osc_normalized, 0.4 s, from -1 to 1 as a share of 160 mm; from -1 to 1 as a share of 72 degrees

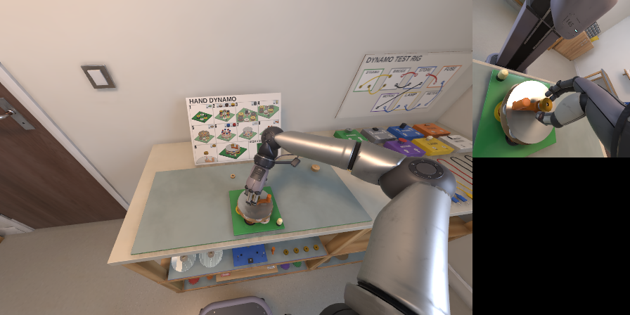R 409 -115 89, 1 0 -100, -76 65 -1, 32, tips 13 17 104, 20 61 105, 6 62 105, -9 34 55. Base. Camera 133 -13 545, 72 -9 -69, -13 -99 0

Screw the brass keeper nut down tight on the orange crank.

[0.007, 0.000, -0.001, -0.003, 0.000, 0.434, 0.53, 0.001, 0.048, 0.001, 0.000, -0.043, 0.000, 0.000, -0.050, 0.000, 0.000, 0.000, 0.000, 0.000, 0.000, 0.000]
